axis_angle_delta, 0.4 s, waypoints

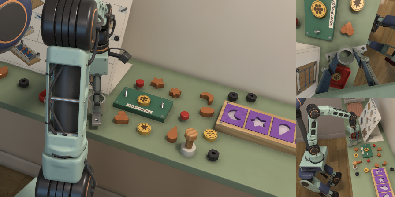R 389 182 989, 0 0 -100, -80 -60 0, 53. Camera -412 -400 1794, 70 36 -62, 51 -85 9

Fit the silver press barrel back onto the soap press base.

position: 5.8 -4.6 3.8; rotation: 0.00 0.00 1.00 30.5; gripper: 4.4
